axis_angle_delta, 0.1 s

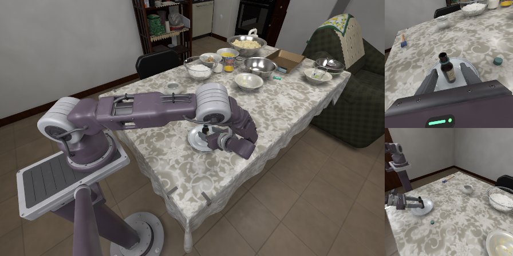R 534 -51 824, 20 83 -52, 97 -23 0, 63. Camera 161 -398 1387, 43 53 -73, 77 -63 0

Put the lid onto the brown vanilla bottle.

position: 1.3 -2.9 2.4; rotation: -0.87 0.16 0.47 12.9
